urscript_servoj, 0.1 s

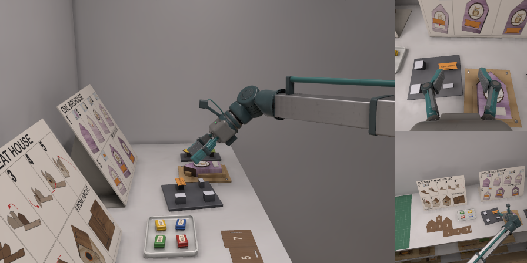R joints -37 87 262 247 45 -65 110, 812 746 91, -6 75 -66, 100 8 0, 73. Torso joints 623. Camera -326 796 442, 97 -5 -24, -6 -100 0
servoj([-0.6377, 1.5168, 0.262, 0.247, 0.7880, -1.1276, 1.9184])
rq_move(61)
set_torso([0.623])

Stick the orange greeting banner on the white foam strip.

servoj([-0.6861, 1.5102, 0.259, 0.245, 0.7867, -1.1134, 1.9238])
